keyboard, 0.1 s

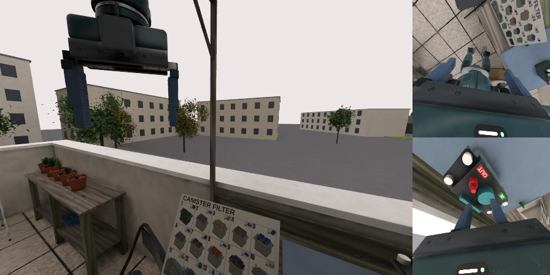R 705 327 249, -17 95 25, -82 0 -57, 41. L -113 1 210, 0 100 0, 96 0 29, 110. Base. Camera 608, 0 14 99, 100 0 0

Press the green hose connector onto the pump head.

R> a25 f4 w7 k1 q3 l1
